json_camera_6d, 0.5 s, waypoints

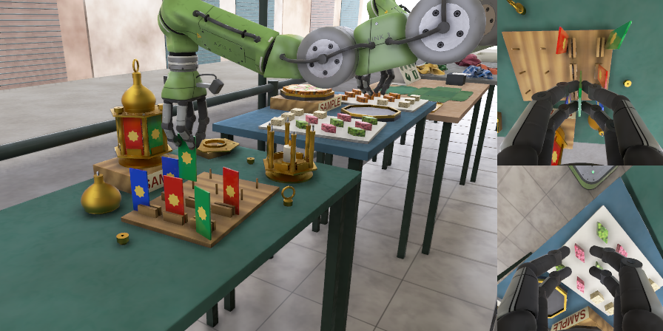R 408 -246 1340, 0 94 34, -95 10 -29, 28, tips 19 -22 146, 18 22 146, -18 22 146, -18 -22 146. L -131 -52 874, 0 94 35, -51 30 -81, 0, tips 19 7 146, 18 -7 147, -18 -7 146, -18 7 146. Base. Camera 422, 0 -94 -34
{"right": {"position": [0.408, -0.246, 1.340], "rotation": [0.304, 0.321, -0.897, -0.953, 0.103, -0.286], "gripper": 0.028, "thumb": [0.019, -0.022, 0.146], "index": [0.018, 0.022, 0.146], "middle": [-0.018, 0.022, 0.146], "ring": [-0.018, -0.022, 0.146]}, "left": {"position": [-0.131, -0.052, 0.874], "rotation": [0.861, 0.180, -0.476, -0.508, 0.295, -0.809], "gripper": 0.000, "thumb": [0.019, 0.007, 0.146], "index": [0.018, -0.007, 0.147], "middle": [-0.018, -0.007, 0.146], "ring": [-0.018, 0.007, 0.146]}, "base": [0.000, 0.000, 0.000]}

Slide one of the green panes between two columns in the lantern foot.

{"right": {"position": [0.408, -0.246, 1.340], "rotation": [0.304, 0.321, -0.897, -0.953, 0.103, -0.286], "gripper": 0.029, "thumb": [0.018, -0.023, 0.146], "index": [0.018, 0.023, 0.146], "middle": [-0.018, 0.023, 0.146], "ring": [-0.018, -0.022, 0.146]}, "left": {"position": [-0.076, -0.133, 0.911], "rotation": [0.866, 0.167, -0.472, -0.501, 0.295, -0.814], "gripper": 0.000, "thumb": [0.019, -0.015, 0.134], "index": [0.018, 0.023, 0.127], "middle": [-0.018, 0.023, 0.127], "ring": [-0.018, -0.023, 0.127]}, "base": [0.000, 0.000, 0.000]}
